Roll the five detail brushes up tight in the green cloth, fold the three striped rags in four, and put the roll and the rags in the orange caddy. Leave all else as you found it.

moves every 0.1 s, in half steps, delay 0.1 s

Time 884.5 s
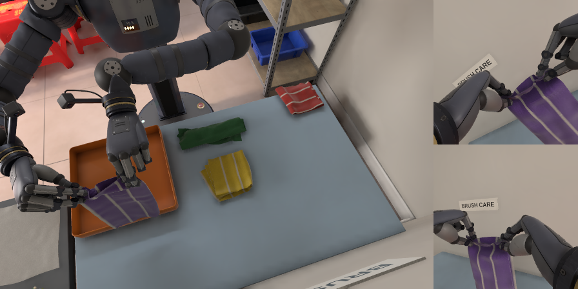C563 R426627284584553485521444420000t515539626i525549625m507551627r490543556l478542551e330650362 L451627292515582445475557578000t515463626i525451625m506449626r490457556l478458551e504618383

R495502495497498503500 L499498496
L500498498500500498500
hold
hold
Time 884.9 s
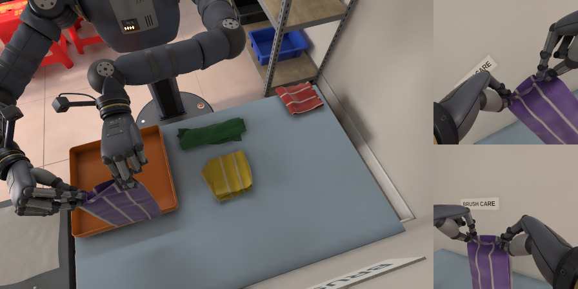C563 R425627282583554486524443422000t515539626i525549625m507551627r490543556l478542551e330650361 L450627291518582446476557579000t515463626i525451625m506449626r490457556l478458551e502617382

hold
hold
hold
hold
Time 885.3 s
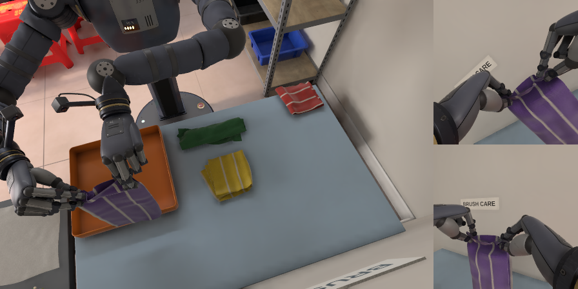C563 R425627282583554486524443422000t515539626i525549625m507551627r490543556l478542551e330650361 L450627291518582446476557579000t515463626i525451625m506449626r490457556l478458551e502617382

hold
hold
hold
hold
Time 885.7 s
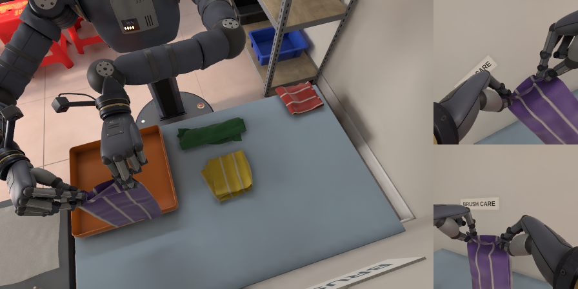C563 R425627282583554486524443422000t515539626i525549625m507551627r490543556l478542551e330650361 L450627291518582446476557579000t515463626i525451625m506449626r490457556l478458551e502617382

hold
hold
hold
hold
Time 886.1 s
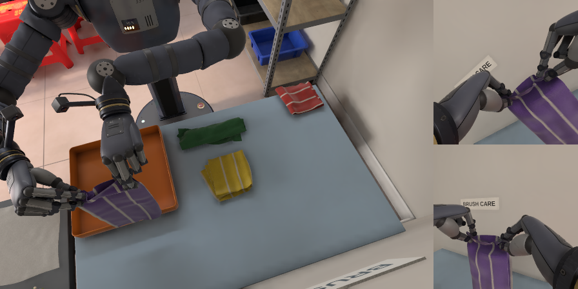C563 R425627282583554486524443422000t515539626i525549625m507551627r490543556l478542551e330650361 L450627291518582446476557579000t515463626i525451625m506449626r490457556l478458551e502617382

hold
hold
hold
hold
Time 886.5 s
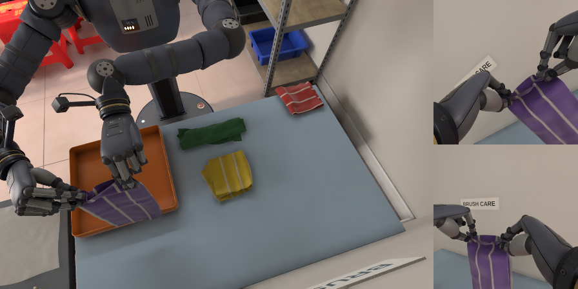C563 R425627282583554486524443422000t515539626i525549625m507551627r490543556l478542551e330650361 L450627291518582446476557579000t515463626i525451625m506449626r490457556l478458551e502617382

hold
hold
R499502498 L504502499e502492500
R499504494 L505504495
R501506488498502501500 L507504489498498500500
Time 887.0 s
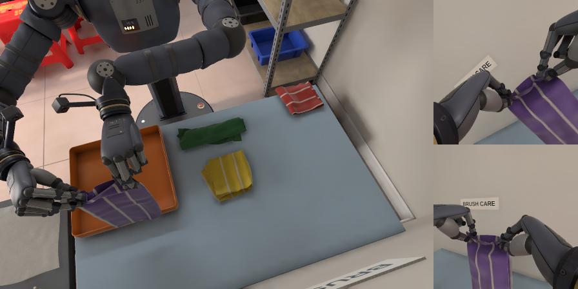C563 R425627282583554485524443422000t515539626i525549625m507551627r490543556l478542551e330650361 L451627290518582446476557579000t515463626i525451625m506449626r490457556l478458551e502616382

R500510482 L508508483
R501516478 L511514480
R502520476500500502500 L511518478
R501524480 L510522482m499508496
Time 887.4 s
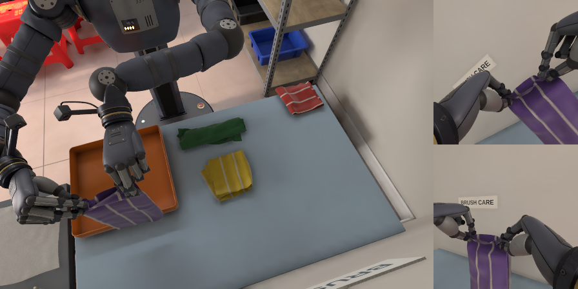C563 R425630278582555485524442422000t515539626i525549625m507551627r490543556l478542551e333651360 L452629287519582445476558578000t515463626i525451625m506449626r490457556l478458551e501617382

R497528485501502502500 L509526486
R498532491503502503500e499502504 L508532494502498500500
R497534497503502503500 L504534501504498501500
R493534504505502503500 L503532507506500501500
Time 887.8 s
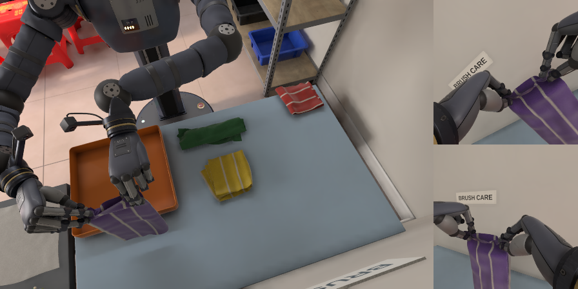C563 R426636275581556485525443421000t515539626i525549625m507551627r490543556l478542551e335652360 L453635284519582446475557579000t515463626i525451625m506450626r490457556l478458551e500620382

R491532512507500504500 L501530513508500502500
R490526518508500502500 L499526520508500502500
R488522524508502502500 L496524526508500502500
R487518530507502504500 L495520530507498504500
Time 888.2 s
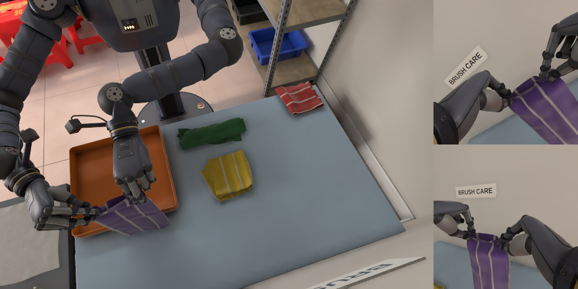C563 R425643278581558488525448419000t515539626i525549625m507551627r490543556l478542551e333654362 L451641287518585451475552582000t515463626i525451625m506450626r490457556l478458551e500623382

R487518532509500504500 L494516534509498504500
R487516532509500504500 L494516534510500502500
R487516532509500504500 L496518534510500502500e510502502
R486516534509500504500 L496518534510500502500e510500502
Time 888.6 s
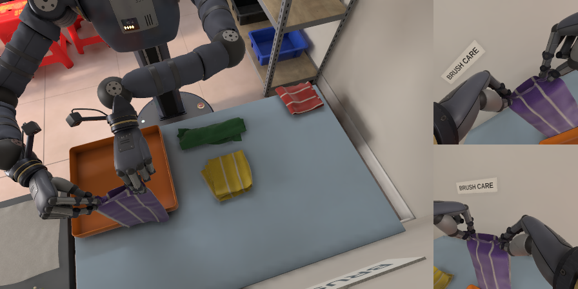C563 R423647285579560491526454415000t515539626i525549625m507551627r490543556l478542551e327654366 L449645294516588456474547585000t515463626i525451625m506450626r490457556l478458551e502625382

R486516534509500504500 L494514536510500502500e508500502
R486514534507500504500 L494514536510498502500
R484512533507500504500 L494512536507498504500
R486514534510500502500 L494514536507500504500
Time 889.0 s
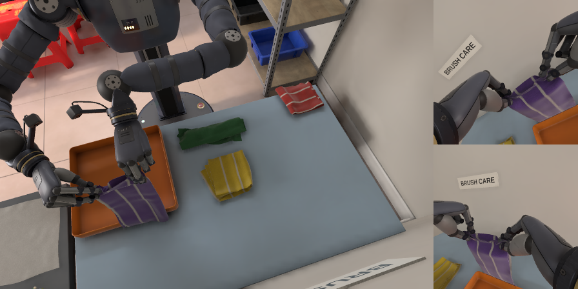C563 R420650293578563495528459413000t515539626i525549625m507551627r490543556l478542551e321653369 L447648302514591462473541587000t515463626i525451625m506450626r490457556l478458551e503625383

R486512534510502502500 L494512536510500502500
R486512536509502504500 L494512536510500502500
R486510536507500504500 L494512536510498502500
R486512534507500504500 L494512536508498502500
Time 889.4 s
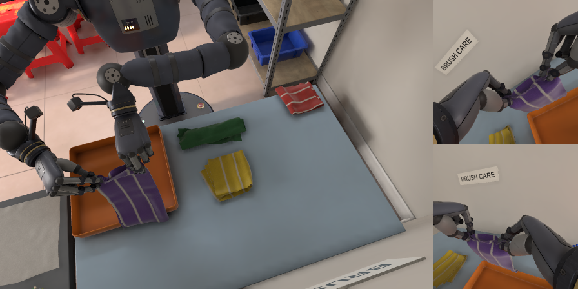C563 R418653300577564499528466410000t515539626i525549625m507551627r490543556l478542551e316651373 L445651309512594468472535590000t515463626i525451625m506450626r490457556l478458551e504627383

R486512534509500504500 L492512535508500502500
R486512534509500504500 L494514536510500502500
R486512534507500504500 L494514536510500502500e502500500
R486514534507500504500e475478521 L494514536508500502500
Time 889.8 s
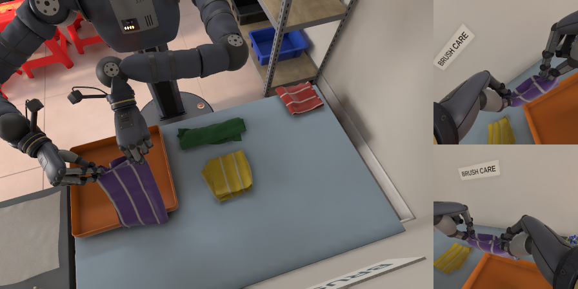C563 R416656308575566503529472408000t515539626i525549625m507551627r490543556l478542551e312649377 L442654317510596473472529592000t515462626i525451625m506449626r490457556l478458551e504629383

R486514534508500502500 L494514536508498502500
R486514534508500502500 L492516535507498504500
R486518534507500504500 L492516535507500504500
R487516530505500503500 L494516534508500502500
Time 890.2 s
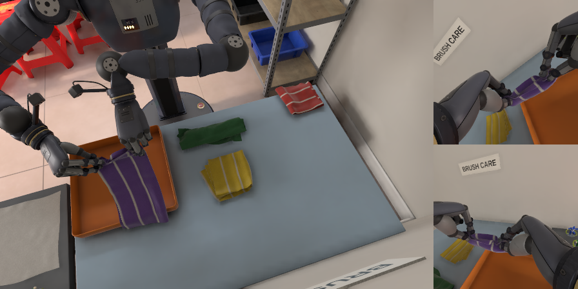C563 R413659315575566507529477407000t515539626i525549625m507551627r490543556l478542551e307645382 L440657324508597478471523593000t515462626i526451625m506449626r490457556l478458551e505630383

R487514528505500503500 L495516532506500501500
R490512524505500503500 L496512528506500501500e500500500
R491510521505500503500 L497510522e504494501
R493506513 L499506514504500501500e502486499
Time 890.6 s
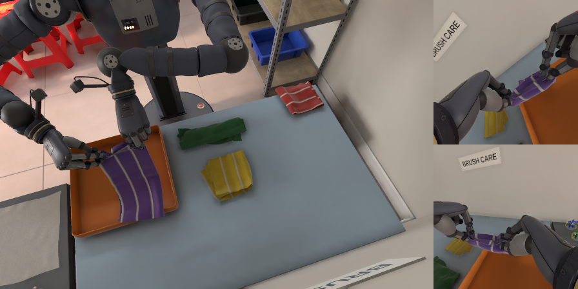C563 R411662321573567510530481406000t515539626i525549625m507551627r490543556l478542551e303642385 L438660330507598482471519594000t515462626i526451625m506449626r490457556l478458551e505632384

R494504507 L500504508e502484499
hold
L503500503
hold
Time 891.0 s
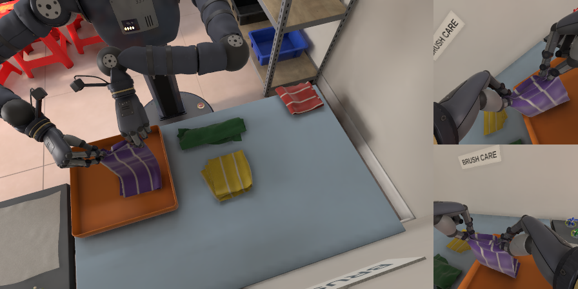C563 R411663323573567510530482406000t515539626i525549625m507551627r490543556l478542551e302641386 L438661332507598484471518594000t515462626i526451625m506449626r490457556l478458551e505629383

hold
hold
hold
hold
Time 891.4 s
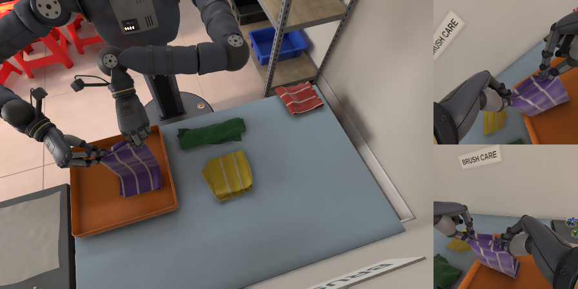C563 R411663323573567510530482406000t515539626i525549625m507551627r490543556l478542551e302641386 L438661332507598484471518594000t515462626i526451625m506449626r490457556l478458551e505629384

hold
hold
hold
hold
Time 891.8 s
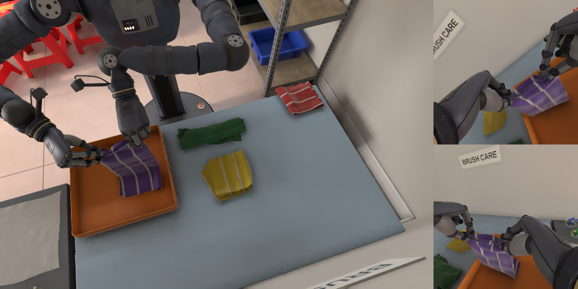C563 R411663323573567510530482406000t515539626i525549625m507551627r490543556l478542551e302641386 L438661332507598484471518594000t515462626i526451625m506449626r490457556l478458551e505629384

hold
hold
hold
hold
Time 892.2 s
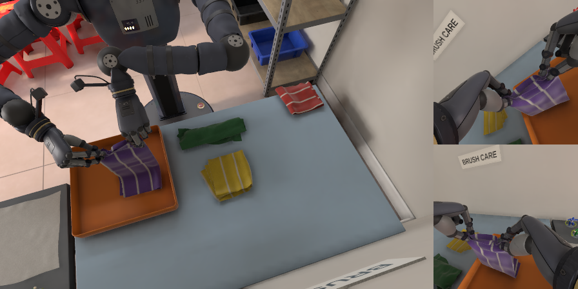C563 R411663323573567510530482406000t515539626i525549625m507551627r490543556l478542551e302641386 L438661332507598484471518594000t515462626i526451625m506449626r490457556l478458551e505629384

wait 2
R495500503 L503502503
R494504507502502500500 L503504507502498500500
R493508511 L501508513
R493512513503500503500 L498510516504500501500
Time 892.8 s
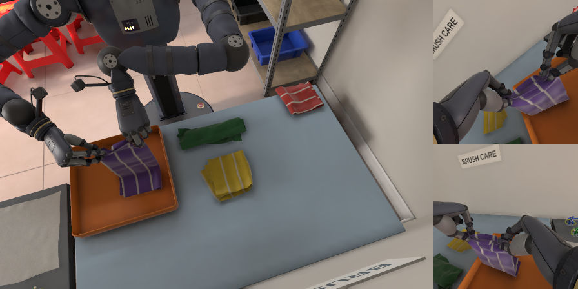C563 R411663324573567511529483406000t515539626i525549625m507551627r490543556l478542551e302641387 L438662333507599484470517594000t515462626i526451625m506449626r490457556l478458551e505630384

R492516519503500503500 L497516522504500501500e504492501
R490520524506500501500 L496520526506500501500e504486501
R488522526506500501500 L496520528506500501500e504492501
R488524526505502503500 L495522530506500501500e502502500
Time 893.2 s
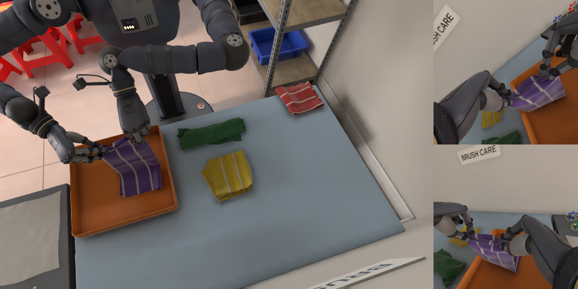C563 R409667328573567513530486405000t515539626i525549625m507551627r490543556l478542551e300638389 L436665337506599488471514595000t515462626i526451625m506449626r490457556l478458551e505629384

R489524528505502503500 L495522530506500501500e500500500
R487522528505500503500 L493520529505500503500e500490500
R487522528505500503500 L495520530505498503500e498494500
R489522528505500503500 L495522530508498502500e498504500
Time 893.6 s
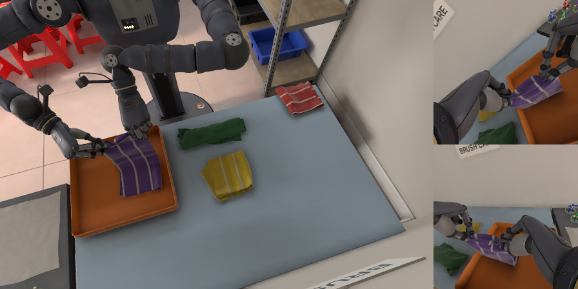C563 R407672334572568515529490405000t515539626i525549625m507551627r490543556l478542551e298634392 L434670343504599491470510595000t515462626i526451625m506449626r490457556l478458551e505628383

R489522528508500502500 L495522530508500502500e500508500
R487520528507500504500 L493522529508500502500e496500499
R487522528505500503500 L493522531506500501500e500486498
R490520526505500503500 L495520530506500501500
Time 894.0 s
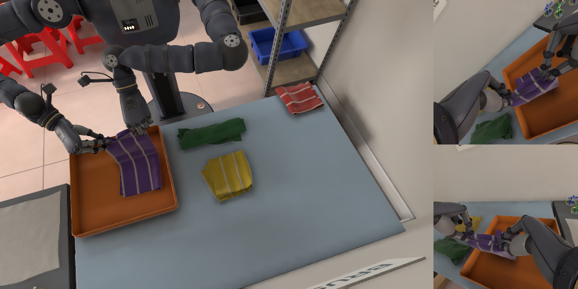C563 R405676340571568518529495404000t515539626i525549625m507551627r490543556l478542551e296630395 L432674349503600496470505595000t515462626i526451625m506449626r490457556l478458551e504629383

R491522522507500504500 L497522524508500502500
R493522515505500503500 L499522514508500502500
R497522505506500501500 L503522505508500502500
R499522496508500502500 L507522496508500502500
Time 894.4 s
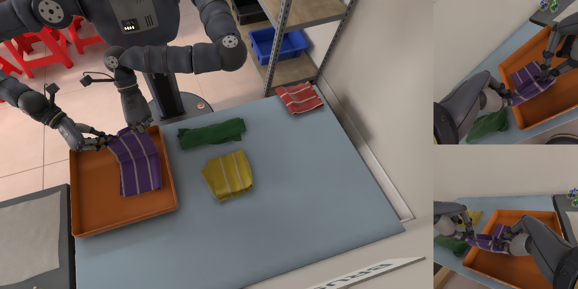C563 R404681345570568521529500404000t515539625i525549625m507551627r490543556l478542551e295628396 L431679353502600500470500595000t515462626i526451625m506449626r490457556l478458551e503629383

R504520484507500504500 L510520484506500501500
R505518477505500503500 L512518474506500501500
R506516473505500503500 L513518470506500501500
R507516471505500503500 L513516468505500503500
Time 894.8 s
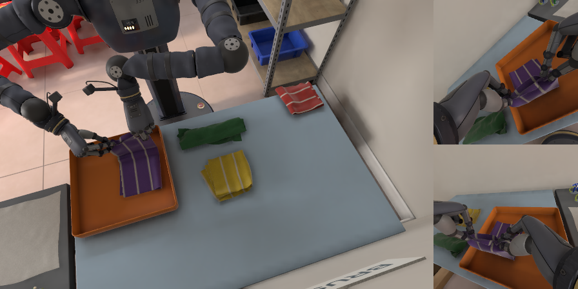C563 R405685341569568525530505405000t515539625i525549625m507551627r490543556l478542551e297634394 L432683349501600505470495595000t515462626i526451625m506449626r490457556l478458551e505631384

R507514469505500503500 L513514468505500503500
R507514469505500503500 L515514469506500501500e507502504
R507516469505502503500 L516516467506500501500e505504503
R507516469505502503500 L513518468506498501500e501514502
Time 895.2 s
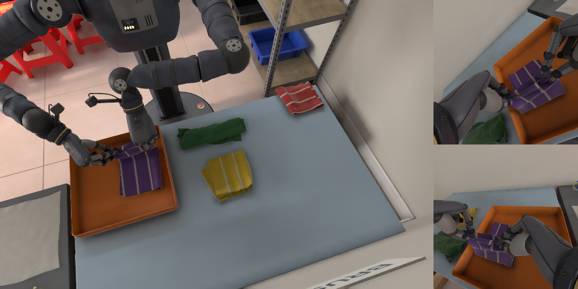C563 R407688335568568528530509405000t515539625i525549625m507551627r490543556l478542551e301642390 L435686342499600509471491595000t515462626i526451625m506449626r490457556l478458551e506633384

R507518471507500504500 L513520470508498502500e500518502
R505518470507500504500 L513522470507500504500
R504520472505500503500 L513522472505500503500
R506520475505500503500 L512522474506500501500
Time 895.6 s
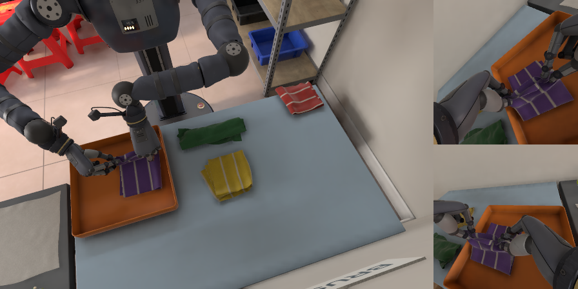C563 R409692329567567531529514405000t515539625i525549625m507551627r490543556l478542551e305649386 L436690336497599515470485594000t515462626i526451625m506449626r490457556l478458551e505636385

R505518479505502503500 L511518478506500501500
R502514482505502503500 L510514484
R501510488 L507510489504500501500
R500506492502500500500 L506508493
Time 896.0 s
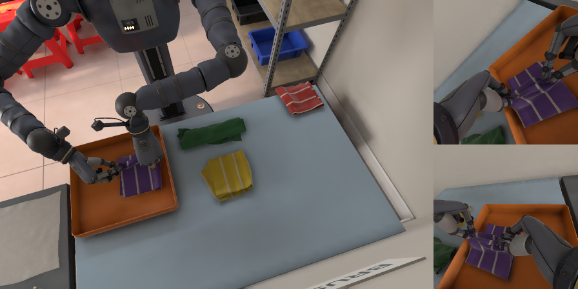C563 R410695325566567534529519406000t515539625i525549625m507551627r490543556l478542551e309653383 L438694332497598518471482594000t515462626i526451625m506449626r490457556l478458551e504637385

hold
R497500497
hold
hold
R499502498 L505502497
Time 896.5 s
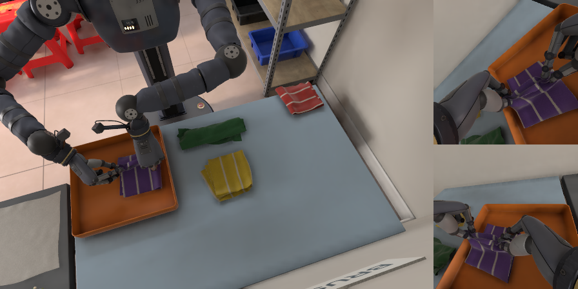C563 R410696324566566534529519406000t515539625i525549625m507551627r490543556l478542551e310654383 L438695331496598519471481594000t515462626i526451625m506449626r490457556l478458551e504638385

R499504496501500502500 L505506495
R500508492 L506510491501500502500
R501512488503500503500 L507512487503500503500
R501516486503500503500 L510516484504498501500
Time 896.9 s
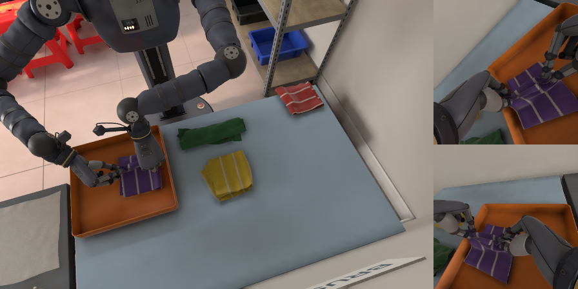C563 R411697323566567535529520406000t515539625i525549625m507551627r490543556l478542551e311655382 L439696329495598520471480593000t515462626i526451625m506449626r490457556l478458551e504638385

R502518484503500503500 L510520482504500501500
R502518484505500503500 L510520482504500501500
R502518484505500503500 L510520482504500501500
R502520484503500503500 L508522483503500503500
